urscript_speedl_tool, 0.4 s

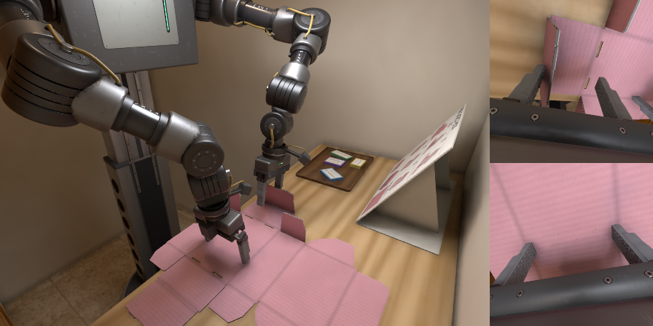R -61 471 495, 11 99 13, 78 0 -63, 110. L 56 427 641, -10 99 -12, -62 -16 -77, 74. Base. Camera 488, -1 45 90, 100 3 0

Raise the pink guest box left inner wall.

speedl(in_tool([0.000, 0.000, 0.000, 0.00, 0.00, 0.00]), a=5) # right
rq_move(0) # right
speedl(in_tool([0.001, 0.004, -0.018, -0.02, 0.00, 0.00]), a=5) # left
rq_move(93) # left
set_base([0.000, 0.000, 0.000])
